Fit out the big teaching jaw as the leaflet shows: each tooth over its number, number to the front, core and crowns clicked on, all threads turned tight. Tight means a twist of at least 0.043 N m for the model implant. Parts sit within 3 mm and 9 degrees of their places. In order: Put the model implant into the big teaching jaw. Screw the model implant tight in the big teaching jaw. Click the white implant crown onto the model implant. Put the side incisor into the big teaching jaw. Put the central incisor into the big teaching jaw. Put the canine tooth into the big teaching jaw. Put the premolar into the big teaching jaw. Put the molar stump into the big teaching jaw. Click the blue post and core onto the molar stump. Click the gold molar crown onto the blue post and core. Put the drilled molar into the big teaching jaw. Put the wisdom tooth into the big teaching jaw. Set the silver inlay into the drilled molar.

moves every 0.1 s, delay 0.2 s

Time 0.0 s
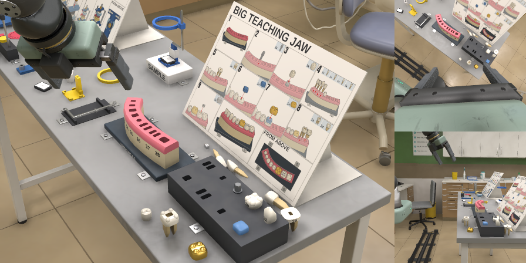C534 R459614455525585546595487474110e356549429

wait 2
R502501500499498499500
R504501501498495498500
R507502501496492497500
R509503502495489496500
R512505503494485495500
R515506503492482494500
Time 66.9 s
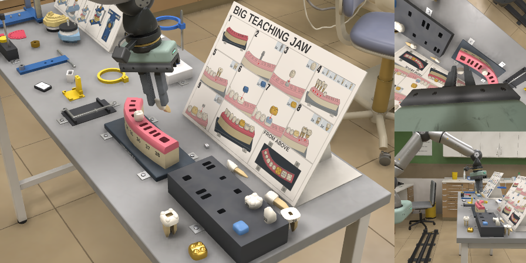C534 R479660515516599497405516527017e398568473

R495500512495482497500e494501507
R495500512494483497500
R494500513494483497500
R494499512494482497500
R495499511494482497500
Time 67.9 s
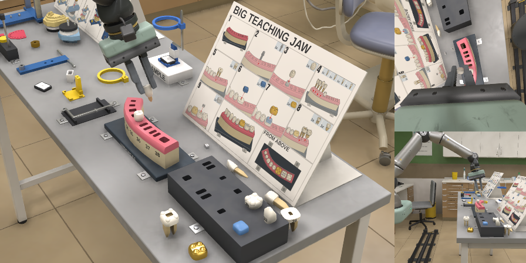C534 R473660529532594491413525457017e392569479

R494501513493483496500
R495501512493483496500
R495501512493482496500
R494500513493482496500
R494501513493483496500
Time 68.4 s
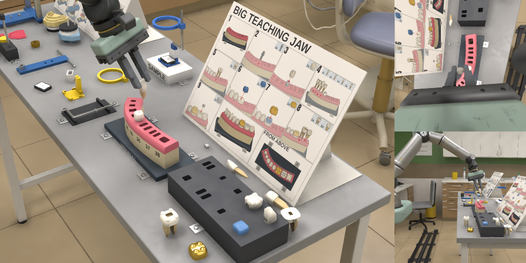C534 R470660535541591492435523428017e389569481

R494502513493483496500
R495502512492483496500
R495501512492483495500
R494501513493483495500
R494501513493483496500
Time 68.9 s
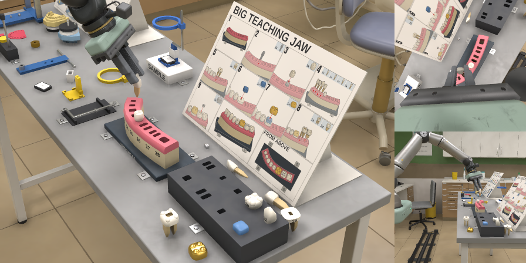C534 R466661542551586494464515408017e386569483

R494502513493483496500
R494502512493484496500
R495501510494487496500
R497501508495490497500
R498501505497493498500
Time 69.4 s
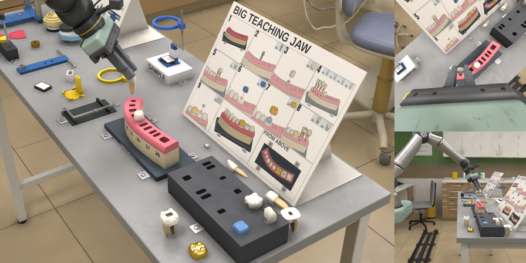C534 R463661549559581501495504400017e383569484

R499501503499496499500
hold
hold
hold
R500500500499500500500
hold
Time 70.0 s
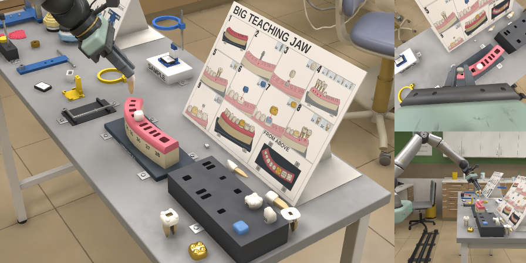C534 R462662551561579503504500400017e382570485

R500500500500500500500
hold
hold
hold
R499501500499498499500
R499502500498497498500
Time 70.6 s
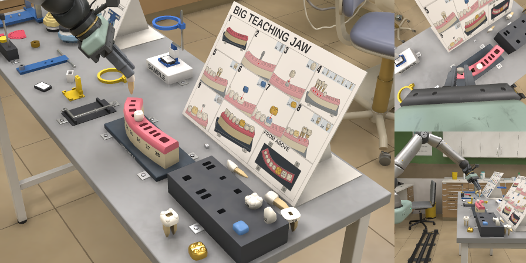C534 R462662551561579503505500400017e382570485

R499505500498496498500
R499509500497495498500
R499515500e495505509
R499520500e496508511
R500519500e499508510
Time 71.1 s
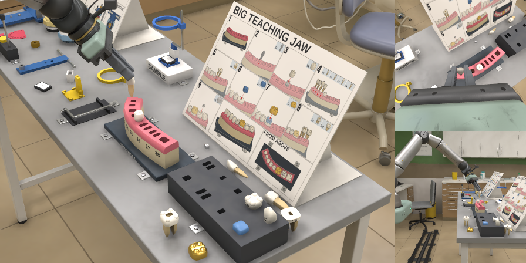C534 R462664551563578504511496401017e381570486

R500517500e501507508
R500517500
R500516500
R500513500
R500509500
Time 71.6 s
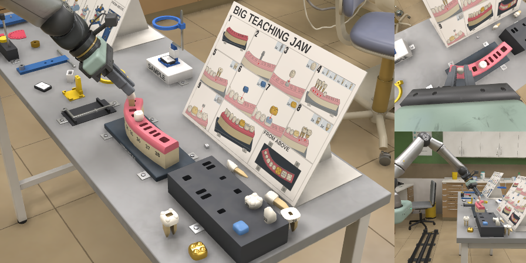C534 R462674551563578504511496401017e381574491

hold
R500501500
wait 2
R500500500500500500511
R499499500
R497494500
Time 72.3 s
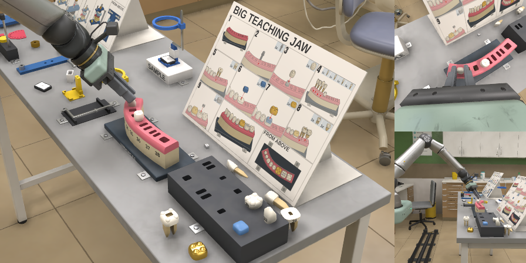C534 R462678551563577504511496401017e381576493

R496488499
R499483495500503499500
R506483490500507499500
R522496482500512499500
R538509474500516498497
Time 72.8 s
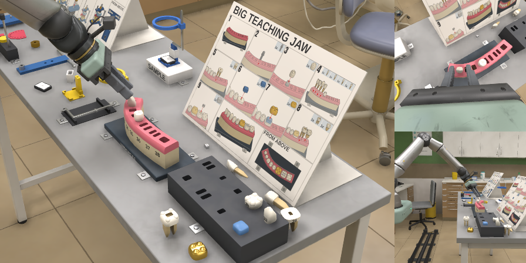C534 R461673550564577503509496401028e380574491

R545516471500518498500
R544516471500518498500
R544515471500518498500
R544515471500518497500
R544515471500518497500
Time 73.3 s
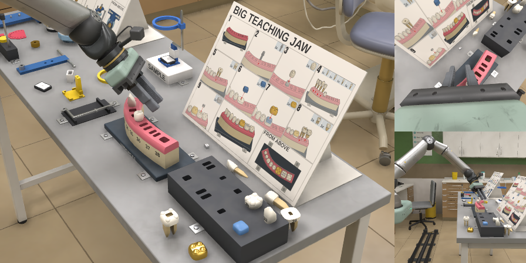C534 R480677537564575484480496402025e389581495

R543515471500518498500
R543515471500518498500
R540514473500517497500
R533512478500513498500
R525509484500510499500
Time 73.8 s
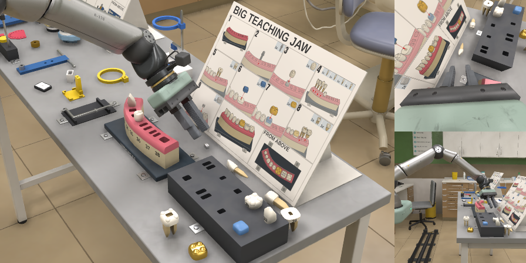C534 R504685522557573462448497415025e407597498

R516505489500507499500
R509504494500504499500
R504501497
hold
hold
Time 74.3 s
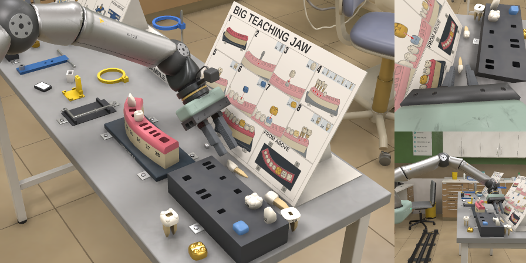C534 R516690514551572453433499426025e417609497

hold
hold
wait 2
R502505499
R504511496
R506516494
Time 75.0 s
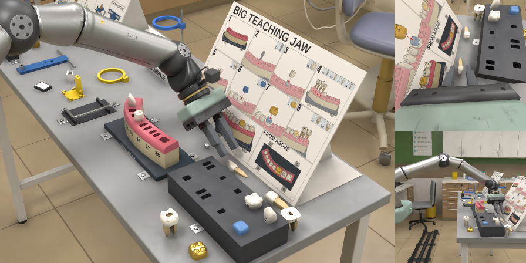C534 R517690514552571453433499426025e417609497

R507518493
R506514495
R504509497
R501504499
hold
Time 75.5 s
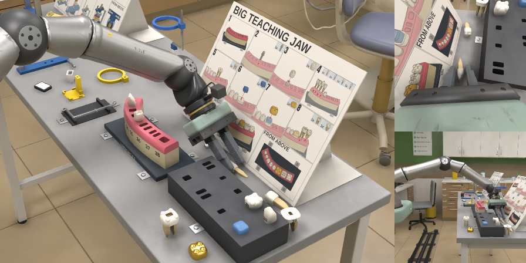C534 R520698511551571453433499426025e420614497

hold
R500500500500500500483
hold
hold
hold
